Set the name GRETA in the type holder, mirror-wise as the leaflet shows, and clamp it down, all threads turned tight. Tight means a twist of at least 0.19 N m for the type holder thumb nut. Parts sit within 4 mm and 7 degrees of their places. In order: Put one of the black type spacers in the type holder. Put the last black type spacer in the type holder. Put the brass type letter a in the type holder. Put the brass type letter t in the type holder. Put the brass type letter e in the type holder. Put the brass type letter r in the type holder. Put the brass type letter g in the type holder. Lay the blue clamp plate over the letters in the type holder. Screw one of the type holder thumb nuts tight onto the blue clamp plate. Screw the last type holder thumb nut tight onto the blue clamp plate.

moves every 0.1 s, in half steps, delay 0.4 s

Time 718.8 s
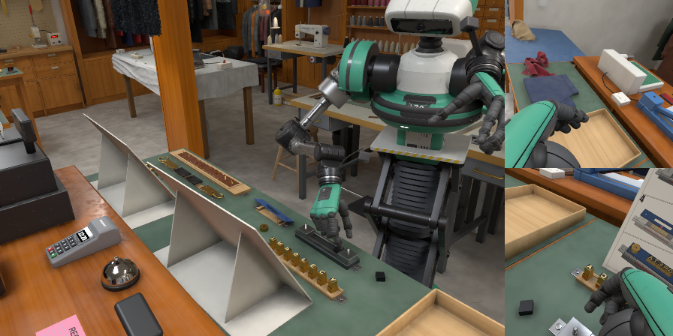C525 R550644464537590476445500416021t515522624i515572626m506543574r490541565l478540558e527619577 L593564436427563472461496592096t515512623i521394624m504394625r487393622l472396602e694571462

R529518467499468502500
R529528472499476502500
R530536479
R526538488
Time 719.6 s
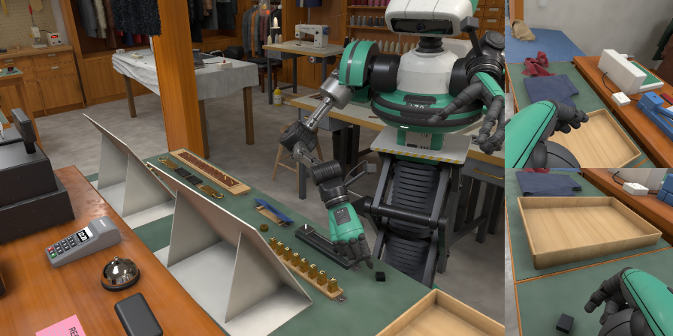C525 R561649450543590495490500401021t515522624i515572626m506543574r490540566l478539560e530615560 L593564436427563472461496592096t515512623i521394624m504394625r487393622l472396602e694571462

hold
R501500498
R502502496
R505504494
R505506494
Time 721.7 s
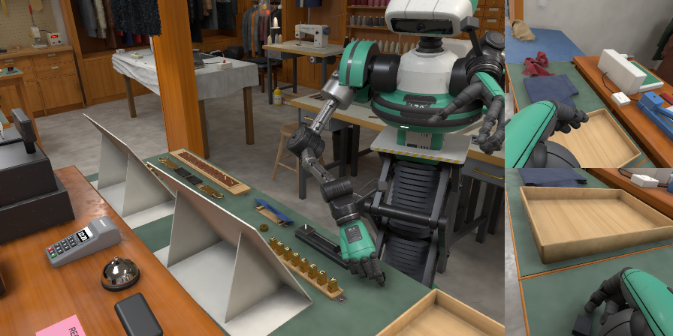C525 R567658447543590495489500401021t515522624i515572626m506543574r490540566l478539560e535618557 L593564437427562472461496592096t515512623i521394624m504394625r487393622l472396602e694571462

hold
hold
R501496503t500505500i500494500
hold
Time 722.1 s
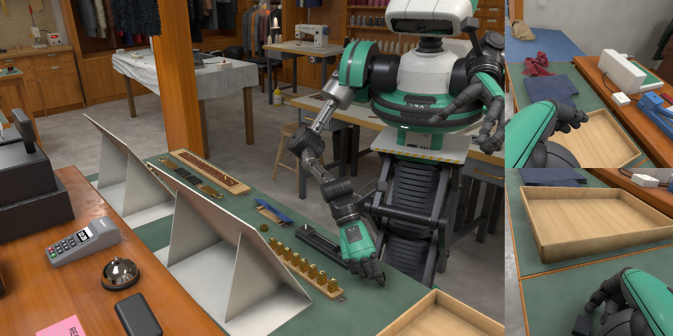C525 R567658447543590495489500401021t515522624i515572626m506543574r490540566l478539560e535618557 L593564436427563472461496592096t515512623i521394624m504394625r487393622l472396602e694571462

R502496501i500494500
Rt500504500i500493500
Rt500504500i500494500
R500498500t500504500i501493500
Rt500504500i501493500
Rt500503499i500495498
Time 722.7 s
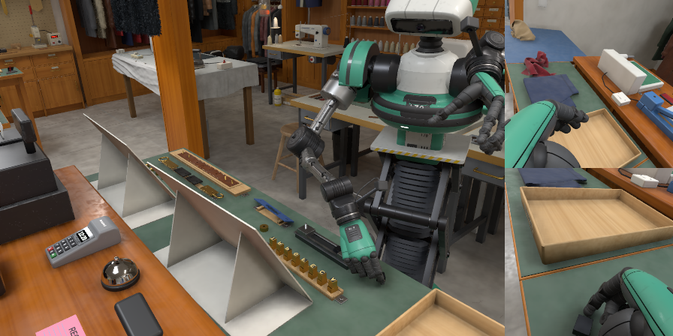C525 R567658447543590495489500401014t515526624i515568626m506543574r490540566l478539560e535618557 L593564436427563472461496592096t515512623i521394624m504394625r487393622l472396602e694571462

Rt501508498i501491497m500500498r500501498l501500498
Rt501513496i502488495m500500497r500500497
Rt501514496i502488496m500500497r500500497l501500497
R500496500t501515496i502487496m500500497r500500497
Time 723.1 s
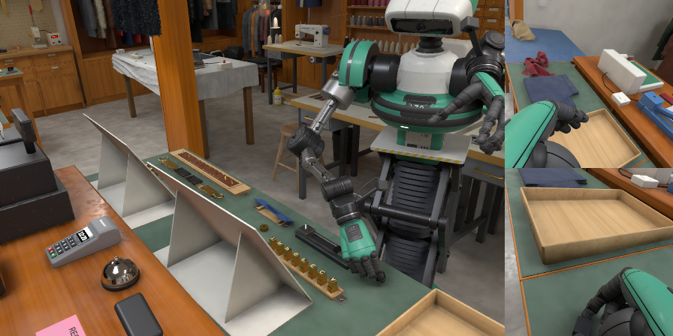C525 R567657447543590495489500401008t515529625i516561627m506543574r490540566l478539560e535618557 L593564436427563472461496592096t515512623i521394624m504394625r487393622l472396602e694571462

R500482500500502500500t501514496m500500497r500500497l501500497
R499462502500504500500m500500497r500500497
R494444508500514500500i502486495m500500497r500500497l500500498
R488436516500526500500m500500497r500500497l500500498
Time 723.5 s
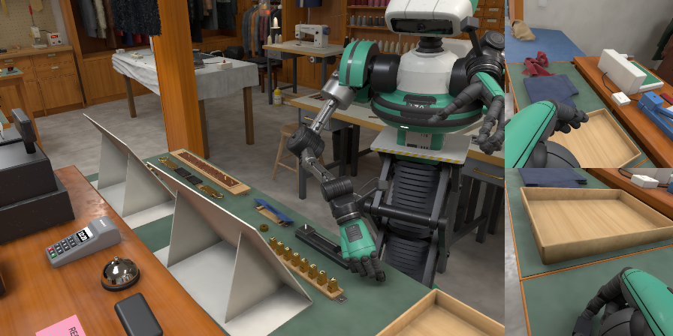C525 R567657447543590495489500401007t515530624i516560626m506544571r490540564l479539557e535618557 L593564436427563472461496592096t515512623i521394624m504394625r487393622l472396602e694571462

R475442534500536500500
R459458553500540500500m500500497r500501498l500501498
R442480574501540498500
R433494585501540498500
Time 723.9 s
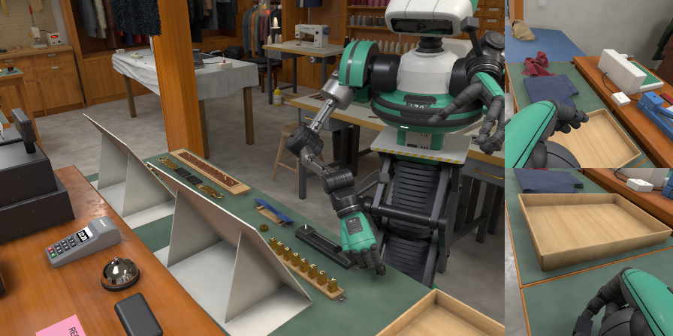C525 R566651448543590493485500401007t515530624i516560626m506544568r490540560l479539554e534617558 L593564436427563472461496592096t515512623i521394624m504394625r487393622l472396602e694571462

R427500592501542498500m500501498r499501499l500501499
R427502592500542500500
R430502591500540500500e478486596
R431504589503540499500r500501499l500501499e481478591
